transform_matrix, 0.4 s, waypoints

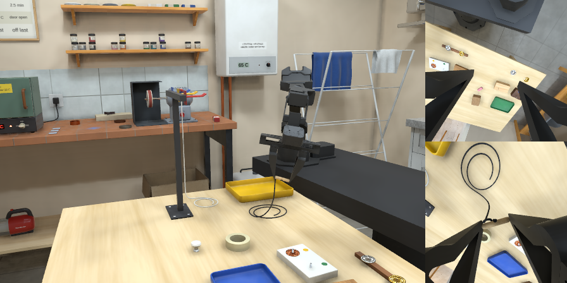R 416 -49 136, 18 -3 -98, -80 57 -17, 38. L 300 471 352, 7 -1 -100, -1 100 -1, 66. Camera 950 691 423, -40 -89 -21, -91 42 -3
right matrix: -0.569 -0.802 0.181 0.416 -0.819 0.573 -0.033 -0.049 -0.077 -0.167 -0.983 0.136; gripper: 0.038
left matrix: -0.998 -0.005 0.066 0.300 -0.006 1.000 -0.010 0.471 -0.066 -0.010 -0.998 0.352; gripper: 0.066

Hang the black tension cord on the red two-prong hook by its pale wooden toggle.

right matrix: -0.053 -0.936 0.348 0.429 -0.998 0.036 -0.057 -0.068 0.041 -0.351 -0.936 0.189; gripper: 0.035
